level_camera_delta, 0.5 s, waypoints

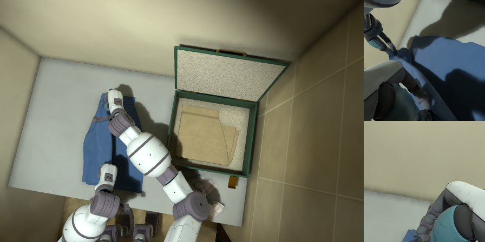R -362 1214 280, -52 85 8, 16 0 99, 0, tips 20 47 153, 29 66 154, 6 64 154. L -359 1191 -67, -51 85 -7, -16 -18 -97, 0, tips 23 -55 152, 31 -74 154, 6 -54 151. Base. Camera 1330, 0 99 15, 100 0 0

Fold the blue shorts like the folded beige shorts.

R515514498502501513500t505531487i499480491m501492496 L528519493504505523501t502475488i499517493m500503498 B501500500
